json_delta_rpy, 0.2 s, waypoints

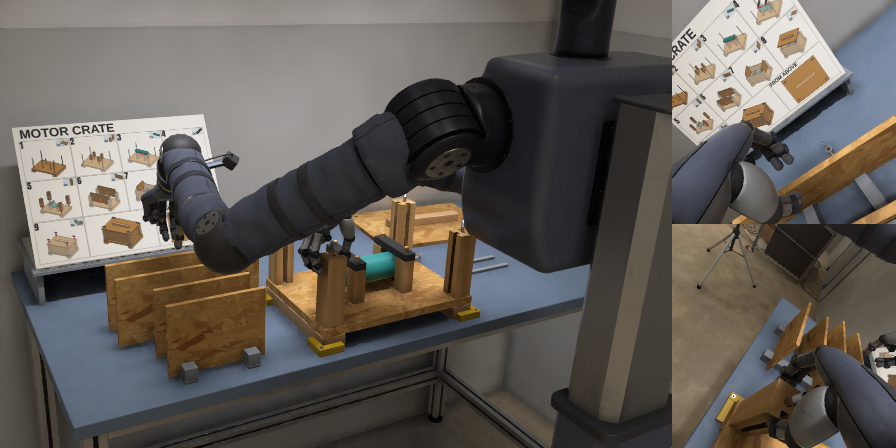R 437 157 170, -3 0 -100, 1 100 0, 33, tips 15 24 123, 24 72 125, 7 73 125, -10 43 56, -22 42 51. L 653 387 182, -1 0 -100, -100 0 1, 33, tips 15 -22 125, 24 -69 126, 6 -70 125, -10 -40 66, -21 -39 60. Base. Camera -695 807 737, 81 -47 -35, -49 -87 4

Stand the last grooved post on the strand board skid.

{"right": {"position": {"x": 0.1, "y": 0.1, "z": -0.2}, "rotation": {"roll": -0.1, "pitch": 0.0, "yaw": 0.0}, "grip": 0.69, "thumb": {"thumb_x": -0.1, "thumb_y": -22.3, "thumb_z": 0.6}, "index": {"index_x": 0.0, "index_y": 13.2, "index_z": 0.6}, "middle": {"middle_x": -0.5, "middle_y": 12.0, "middle_z": 0.6}, "ring": {"ring_x": 0.0, "ring_y": -1.5, "ring_z": 5.8}, "little": {"little_x": 0.5, "little_y": -1.6, "little_z": 4.3}}, "left": {"position": {"x": 5.6, "y": -6.2, "z": -2.0}, "rotation": {"roll": 0.2, "pitch": -0.6, "yaw": 0.4}, "grip": 0.31, "thumb": {"thumb_x": 0.1, "thumb_y": -1.5, "thumb_z": -0.1}, "index": {"index_x": 0.0, "index_y": 0.6, "index_z": 0.0}, "middle": {"middle_x": 0.0, "middle_y": 1.6, "middle_z": -0.5}, "ring": {"ring_x": 0.0, "ring_y": 0.0, "ring_z": 0.2}, "little": {"little_x": 0.0, "little_y": 0.0, "little_z": -1.0}}}
